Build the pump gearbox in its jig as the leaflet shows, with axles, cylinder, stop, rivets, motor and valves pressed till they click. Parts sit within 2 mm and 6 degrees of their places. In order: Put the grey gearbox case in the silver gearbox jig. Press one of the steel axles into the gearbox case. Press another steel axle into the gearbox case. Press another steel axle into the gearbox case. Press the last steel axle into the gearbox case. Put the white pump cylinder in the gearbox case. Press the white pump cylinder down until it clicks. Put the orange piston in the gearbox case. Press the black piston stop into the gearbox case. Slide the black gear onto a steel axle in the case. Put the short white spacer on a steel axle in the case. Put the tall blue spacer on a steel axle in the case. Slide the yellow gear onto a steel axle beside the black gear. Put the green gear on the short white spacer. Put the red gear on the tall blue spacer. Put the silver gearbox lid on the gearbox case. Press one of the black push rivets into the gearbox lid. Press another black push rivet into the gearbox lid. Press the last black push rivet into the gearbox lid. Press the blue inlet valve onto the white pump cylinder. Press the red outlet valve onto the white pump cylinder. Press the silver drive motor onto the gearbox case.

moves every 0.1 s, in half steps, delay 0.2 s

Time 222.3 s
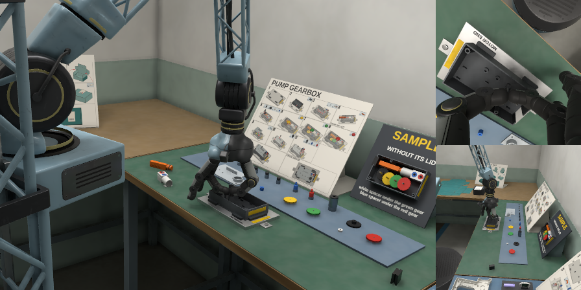C519 R517639548501600500404501528000t500488657i530595677m500509659r470595677e497463507

R500504500t500500501m500499500
R500500500t500499500m500500501
R500498500m500501500
R500496500t500498500
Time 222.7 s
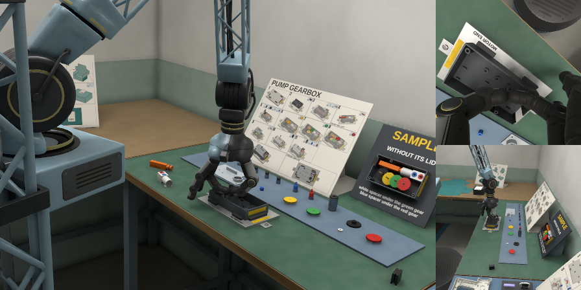C519 R517639548501600499404501528000t500488658i530595677m500509659r470595677e497463507

R500494500t500498500m500502500
R500488500t500495500i500509496m500506500r500509496
R500482500t500495500i500517491m500507500r500517491
R500476500i500517490r500523486
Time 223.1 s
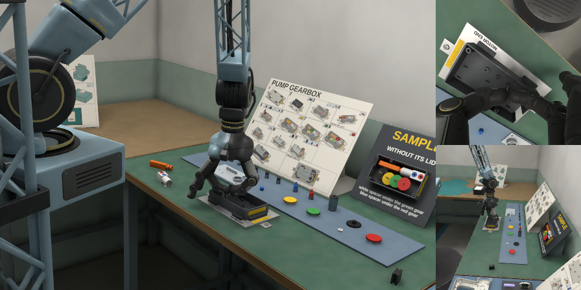C519 R517638548501600499404501528001t500486658i530595676m500510660r470595676e497463506

R500474504i500514491r500519487
R501474524i500511491
R502478548498498501500t500499500i500511491r500507494
R504482574498496501500i500505496r500504496
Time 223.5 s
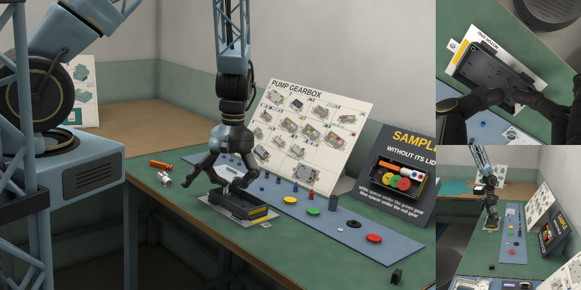C519 R517633549501600499404501528011t500482658i530615665m500516660r470619662e495460503

R504488592500494500500i500503497r500503497
R503492599500494500500i500505496r500504496
R504494601500494500500i500505496
R504496601502494499500
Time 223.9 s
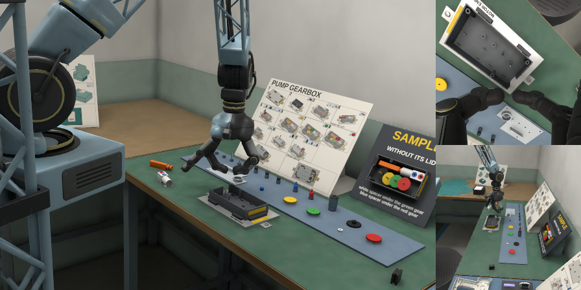C519 R517629566501600499403501525011t500482657i530620661m500517660r470621661e495462507

R505498600502494499500
R504500601503494501500i500501499
R504500601503494501500
R504502598502494499500
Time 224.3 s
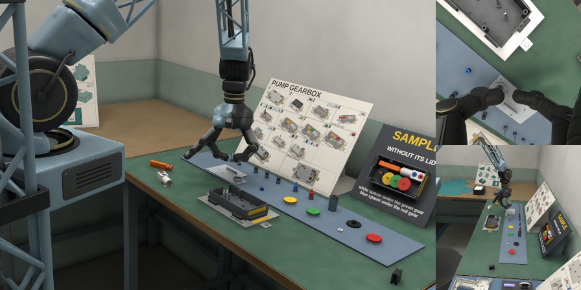C519 R518629588500600499402501521012t500482657i530623659m500517660r470621660e497468517

R505504600502494499500
R505506600502494499500
R504508598502494499500
R503512599502494499500
